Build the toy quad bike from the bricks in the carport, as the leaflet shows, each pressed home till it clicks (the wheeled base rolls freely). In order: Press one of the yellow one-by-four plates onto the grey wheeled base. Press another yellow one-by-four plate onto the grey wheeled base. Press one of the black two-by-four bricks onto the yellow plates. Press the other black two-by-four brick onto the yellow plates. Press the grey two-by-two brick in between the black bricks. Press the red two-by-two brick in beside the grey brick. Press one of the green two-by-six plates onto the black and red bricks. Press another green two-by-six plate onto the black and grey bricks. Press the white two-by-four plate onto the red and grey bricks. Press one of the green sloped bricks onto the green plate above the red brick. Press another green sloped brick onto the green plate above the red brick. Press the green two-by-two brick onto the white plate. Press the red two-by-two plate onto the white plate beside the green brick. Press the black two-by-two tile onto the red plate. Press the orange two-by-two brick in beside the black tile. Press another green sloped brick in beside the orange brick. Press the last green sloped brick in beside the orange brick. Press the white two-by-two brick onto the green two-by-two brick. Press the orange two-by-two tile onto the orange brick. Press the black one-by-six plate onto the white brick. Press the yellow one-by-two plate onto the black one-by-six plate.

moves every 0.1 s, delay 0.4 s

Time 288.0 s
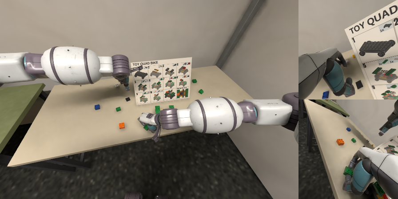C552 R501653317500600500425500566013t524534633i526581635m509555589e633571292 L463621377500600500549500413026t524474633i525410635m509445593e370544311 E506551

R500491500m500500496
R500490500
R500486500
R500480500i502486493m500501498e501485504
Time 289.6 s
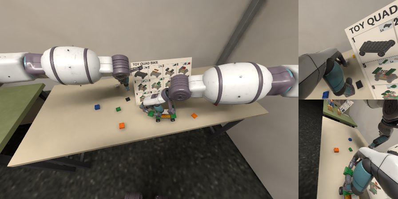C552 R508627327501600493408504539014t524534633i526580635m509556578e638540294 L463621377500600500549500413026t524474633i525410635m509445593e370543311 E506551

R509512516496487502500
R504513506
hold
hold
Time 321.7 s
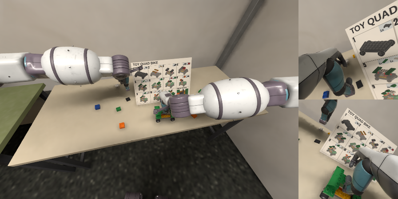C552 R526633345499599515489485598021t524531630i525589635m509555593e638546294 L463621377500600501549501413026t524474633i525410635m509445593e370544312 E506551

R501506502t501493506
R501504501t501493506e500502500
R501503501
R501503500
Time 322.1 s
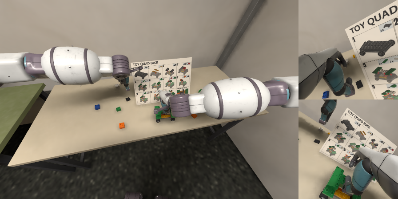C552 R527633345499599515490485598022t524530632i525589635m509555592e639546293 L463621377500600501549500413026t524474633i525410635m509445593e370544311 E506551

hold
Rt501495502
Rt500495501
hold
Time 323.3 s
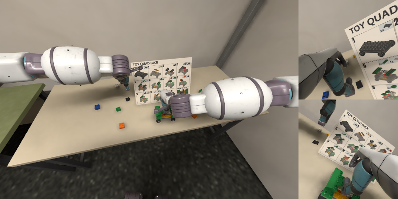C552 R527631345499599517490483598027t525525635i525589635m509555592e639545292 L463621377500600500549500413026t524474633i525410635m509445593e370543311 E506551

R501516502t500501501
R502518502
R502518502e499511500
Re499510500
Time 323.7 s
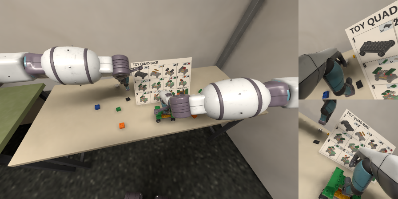C552 R527633345499599516490484598025t524527632i525589635m509555592e639546293 L463621377500600501549500413026t524474633i525410635m509445593e370544311 E506551

R502517504t502497505
hold
R502515504t502496505
R502513504
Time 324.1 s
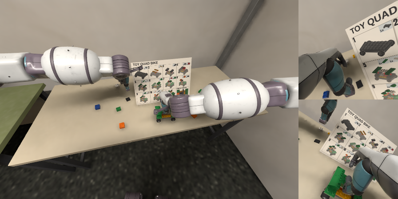C552 R526634345499599515489485598021t523530629i525589635m509555593e639546294 L463621377500600501549501413026t524474633i525410635m509445593e370544312 E506551

R502511504t502495505
R502508504t501495505
R502506503t501496505
R502504502t501496505
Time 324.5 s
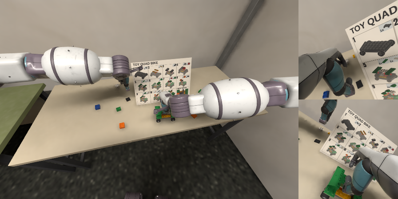C552 R526634345498599514490486598022t524530630i525589635m509555593e638546294 L463621377500600501549501413026t524474633i525410635m509445593e370544312 E506551

R502503502
R501502502t500497504e500501500
R501502501e501500500
R500502501e499501501
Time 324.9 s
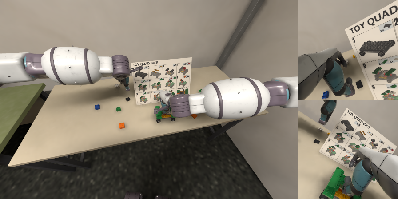C552 R527633345499599515490485598024t525528632i525589635m509555593e639546293 L463621377500600501549500413026t524474633i525410635m509445593e370544311 E506551

Rt499498501e500503500
Rt499499501
Rt499499500
hold
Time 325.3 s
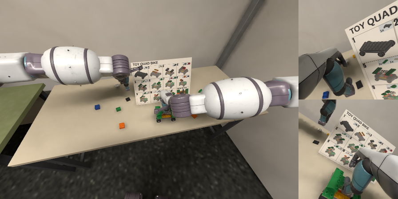C552 R527632345498599516490484598025t525527635i525589635m509555593e639545292 L463621377500600500549500413026t524474633i525410635m509445593e370543311 E506551

Rt500500499
hold
Rt500499500i500501500
R500500500
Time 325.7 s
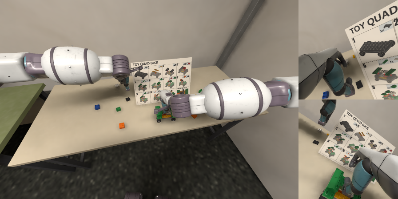C552 R527632345498599517490483598025t524527635i525589635m509555593e639546292 L463621377500600500549500413026t524474633i525410635m509445593e370544311 E506551

R500496500
R501490501t500499500
R504485501500499500500e507487495
R518486503499496499500t500500499e516482484
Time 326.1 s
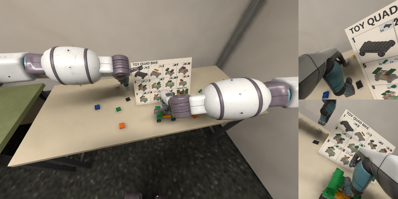C552 R527632345499599517490483598025t524527634i525589635m509555593e639546292 L463621377500600500549500413026t524474633i525410635m509445593e370544311 E506551

R536491505498493499500e530481467
R550496508498491499500e539481454
R557499509497489499500
R559499509497489498500
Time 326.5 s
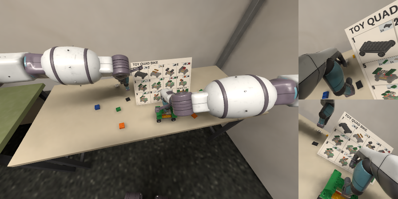C552 R528628345498599517489483598026t524526634i525590635m509555593e640543291 L463621377500600500549500413026t524474633i525410635m509445593e370543311 E506551

R559500509497489499500e530483450
R558500509497489499500e524487454
R558500510498489499500e522494455
R558500510498489499500e518502459
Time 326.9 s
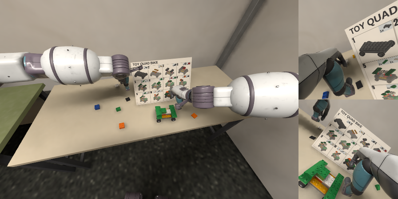C552 R548626348499599513475487596026t524526633i525590635m509555593e653536275 L463621377500600501549500413026t524474633i525410635m509445593e370543311 E506551

R557501509497489499500e514507465
R556499510497489499500e511502471
R555501509497490499500
R555500509498490499500
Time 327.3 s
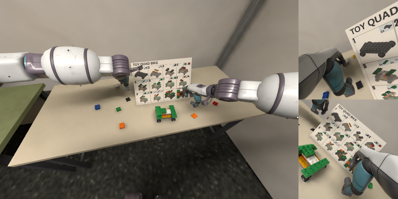C552 R572626352499599510460490591026t524526633i525590635m509555593e664531256 L463621377500600501549500413026t524474633i525410635m509445593e370543311 E506551

R555499510498490499500e504507486
R556501509497489498500e504511488
R557502508497489499500e502511494
R556503509497489499500e500508500
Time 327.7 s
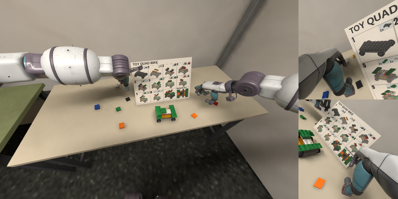C552 R594626355499600506446494584026t524526633i525590635m509555593e668532243 L463621376500600500549500413026t524474633i525410635m509445593e370543311 E506551

R556506509497489499500e498507507
R547516508497490499500
R531532505498493499500
R515540502
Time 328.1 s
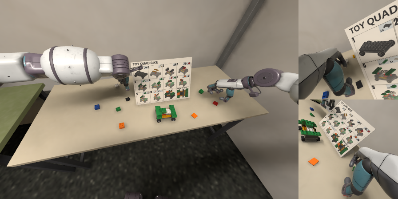C552 R617626358499600503434497575026t524526633i525590635m509555593e670535238 L463621376500600500549500413026t524474633i525410635m509445593e370543311 E506551

R506536501
R501523500
R499510500
hold
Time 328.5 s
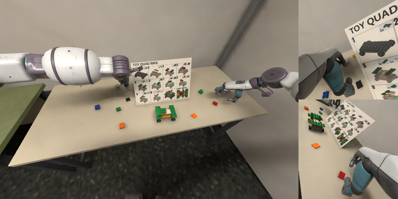C552 R634636361499600500425500566026t524526633i525590635m509555593e669540242 L463622377500600500549500413026t524474633i525410635m509445593e370544311 E506551

hold
R494508505500499500500e498507506 Le498505500
R488516509500498500500
R488521509
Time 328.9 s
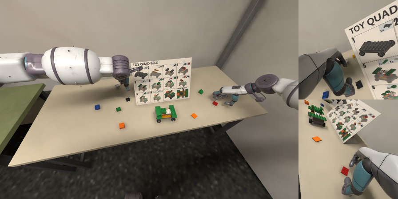C552 R635644361500600500425500567026t524526633i525590635m509555593e668544245 L463622377500600500549500413026t524474633i525410635m509445593e370544311 E506551

R492516508
R497517502
R499514500
R500508499
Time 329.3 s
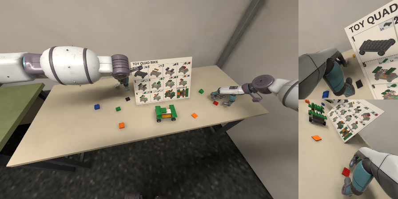C552 R632646363500600500424500565026t524526633i525590635m509555593e667545247 L462620376500600500549500413026t524474633i525410635m509445593e370543310 E506551

hold
Ri500501501
hold
Rt500502500i500499501
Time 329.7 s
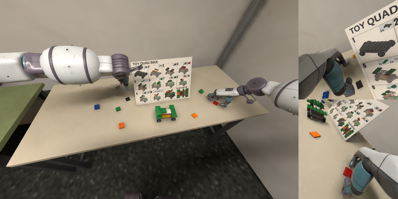C552 R630652364500600500424500565026t524526633i525589635m509555593e666548250 L463620376500600500549500413026t524474633i525410635m509445593e370543310 E506551

R500502500t500505500i500496501
R500501500
R501501500t500504500i501495500
Ri501495500
Rt500502500i501495500
Rt500502500i500496501
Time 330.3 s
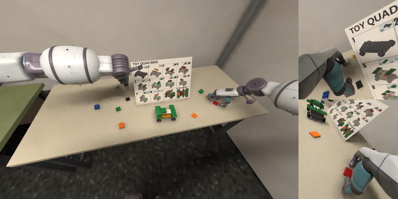C552 R630652364500600500424499565024t524528633i525588635m509555593e666548250 L463620376500600500549500413026t524474633i525410635m509445593e370543310 E506551

Rt500503500i500496501
R500501500t500501500i500500501
Rt500502499i500498499m500500499
Rm500499498
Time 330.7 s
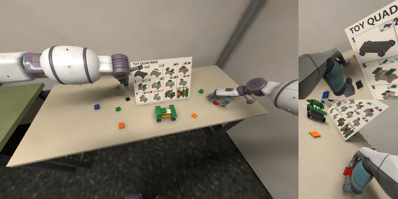C552 R630652364500600500424500565016t524532633i526582635m509555593e666548250 L463620376500600500549500413026t524474633i525410635m509445593e370543310 E506551

Rt500503499i500496499m500499497
Ri501496499m500500497
R500498500
R500494500
R500491500
